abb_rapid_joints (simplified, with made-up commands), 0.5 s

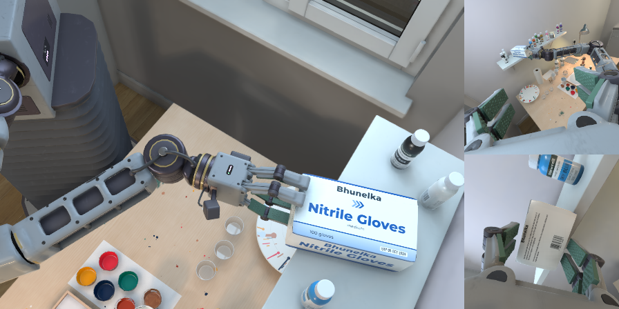R joints 56 96 -44 121 16 -52 -11, 620 -560 594, 91 -42 1, 1 0 -100, 88. L joints 97 32 -26 113 -73 86 23, 345 22 803, 24 -87 -44, -96 -29 4, 112. Torso joints 400. Camera 453 -804 1264, 9 45 -89, 99 -11 5
T_ROB_R: MoveAbsJ [56.2,96.3,-44.0,120.7,15.7,-52.0,-10.6], v10, fine, tool0;
T_ROB_R: g_MoveTo 87.7;
T_ROB_L: MoveAbsJ [96.9,32.2,-26.2,112.5,-72.5,85.7,22.8], v10, fine, tool0;
T_ROB_L: g_MoveTo 112.0;
Set_torso [400.1];

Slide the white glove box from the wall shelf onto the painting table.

T_ROB_R: MoveAbsJ [55.9,95.1,-43.7,117.3,15.8,-49.6,-11.9], v50, fine, tool0;
T_ROB_L: MoveAbsJ [96.9,32.2,-26.1,112.6,-72.5,85.7,22.8], v10, fine, tool0;
